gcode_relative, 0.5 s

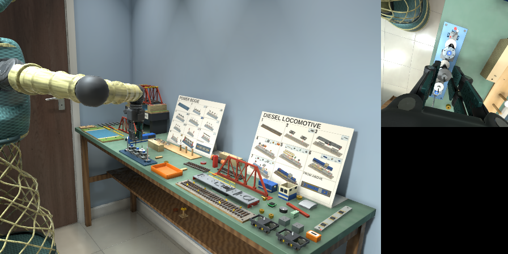R 510 -511 112, -2 1 -100, 97 -25 -2, 28. Base. Camera -559 -1681 529, 78 59 -22, 61 -79 3

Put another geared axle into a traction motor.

G91 G1 X0.2 Y0.1 Z-7.6 A0.0 B0.0 C0.0 S18.6
